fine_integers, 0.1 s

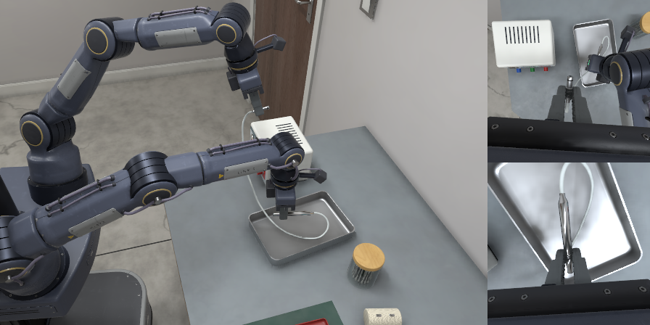R 685 -43 74, 6 2 -100, -9 -100 -2, 11. L 619 68 335, 29 -2 -96, 6 -100 3, 9. Camera 483 -773 952, 9 72 -68, 99 -10 3
68503,-4344,7361,-31182,1468,-996,1095,61878,6778,33545,30797,929,4612,943

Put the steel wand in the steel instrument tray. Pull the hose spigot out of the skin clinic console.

68447,-4345,7465,-31181,1471,-1027,31,56871,5390,33116,31034,236,3686,5
